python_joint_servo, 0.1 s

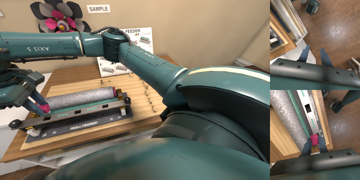R joints 95 6 -83 79 -86 99 19, 460 37 1009, -1 0 -100, -82 57 0, 23. L joints 107 79 -84 124 -74 106 -112, 332 329 1046, 0 0 -100, -34 94 0, 37. Torso joints 364. Base. Head -45 45. Camera 87 -57 1294, 50 -50 -71, -71 -71 0
right.servo_j([1.665, 0.104, -1.443, 1.378, -1.500, 1.729, 0.327])
right.gripper.move(0.023)
left.servo_j([1.867, 1.372, -1.469, 2.171, -1.295, 1.858, -1.956])
left.gripper.move(0.037)
torso.move(0.364)
base.move(0.000, 0.000, 0.000)
head.move(-0.785, 0.787)

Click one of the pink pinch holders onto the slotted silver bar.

right.servo_j([1.642, 0.070, -1.459, 1.353, -1.527, 1.698, 0.246])
right.gripper.move(0.000)
left.servo_j([1.866, 1.373, -1.469, 2.170, -1.295, 1.857, -1.957])
head.move(-0.783, 0.787)
